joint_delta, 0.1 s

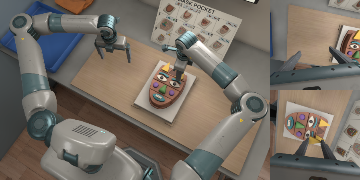R joints 87 20 -84 93 -92 96 -25, 617 -44 154, -1 0 -100, 99 13 -1, 53. L joints 98 53 -95 118 95 -89 -96, 528 271 180, 0 -1 -100, 32 -95 1, 128. Torso joints 691. Base. Camera 66 -211 1264, 30 26 -92, 51 -86 -8

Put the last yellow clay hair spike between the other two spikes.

R490442492419475480536494 L501499500500501499502500 B500500500
